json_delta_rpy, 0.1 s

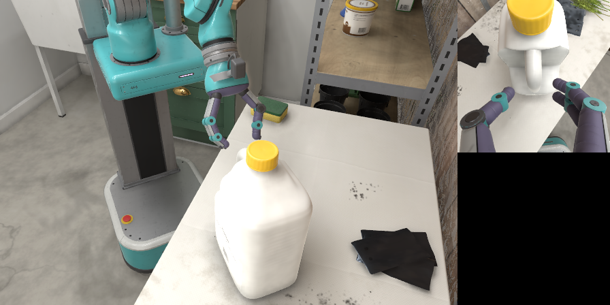R 660 41 230, 61 -5 -79, -7 -100 0, 46, tips 0 -31 122, 10 30 123, -10 30 123. Camera 1078 -180 606, -68 33 -66, 43 90 0

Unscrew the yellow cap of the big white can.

{"arm": {"position": {"x": 4.0, "y": -0.5, "z": -5.3}, "grip": 0.41, "thumb": {"thumb_x": 0.0, "thumb_y": 3.2, "thumb_z": -0.5}, "index": {"index_x": 0.0, "index_y": -2.1, "index_z": -0.5}, "middle": {"middle_x": 0.0, "middle_y": -2.1, "middle_z": -0.5}}}
